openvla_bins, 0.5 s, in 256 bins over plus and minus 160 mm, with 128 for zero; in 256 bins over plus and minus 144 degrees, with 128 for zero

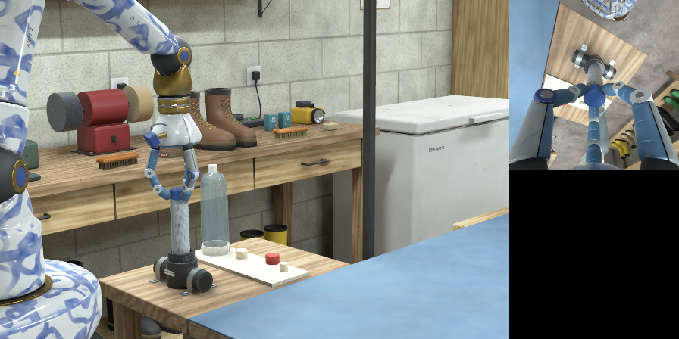R -140 42 1529, 4 98 21, -62 -14 77, 26, tips 0 -20 145, 18 11 145, -18 10 145. Base. Camera 515, -2 -98 -19

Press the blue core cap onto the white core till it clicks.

128 117 125 128 128 128 20 128 128 128 128 128 128 129 128 128 128 128 128
